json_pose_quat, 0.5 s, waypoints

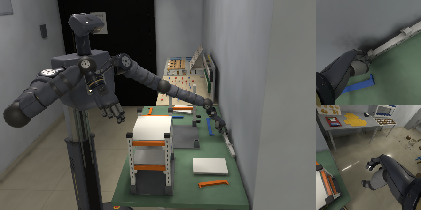R 532 -210 474, 1 28 -96, 94 -32 -8, 40, tips 15 20 125, 24 74 125, 6 75 125, -10 40 67, -22 39 59. L 460 683 21, -12 -13 -98, -69 -70 18, 0, tips 33 -78 94, 28 -110 122, 6 -40 64, -10 -38 59, -22 -38 55. Base. Camera 1324 -851 903, -63 69 -36, 75 66 -4
{"right": {"position": [0.532, -0.210, 0.474], "rotation": [0.112, -0.807, -0.573, -0.088], "gripper": 0.040, "thumb": [0.015, 0.020, 0.125], "index": [0.024, 0.074, 0.125], "middle": [0.006, 0.075, 0.125], "ring": [-0.010, 0.040, 0.067], "little": [-0.022, 0.039, 0.059]}, "left": {"position": [0.460, 0.683, 0.021], "rotation": [0.084, 0.923, -0.375, -0.034], "gripper": 0.000, "thumb": [0.033, -0.078, 0.094], "index": [0.028, -0.110, 0.122], "middle": [0.006, -0.040, 0.064], "ring": [-0.010, -0.038, 0.059], "little": [-0.022, -0.038, 0.055]}, "base": [0.000, 0.000, 0.000]}

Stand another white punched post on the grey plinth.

{"right": {"position": [0.532, -0.209, 0.474], "gripper": 0.039, "thumb": [0.014, 0.020, 0.124], "middle": [0.007, 0.075, 0.125], "little": [-0.021, 0.038, 0.059]}, "left": {"position": [0.451, 0.642, 0.021], "rotation": [0.080, 0.923, -0.375, -0.034], "middle": [0.006, -0.040, 0.063], "little": [-0.021, -0.038, 0.055]}}
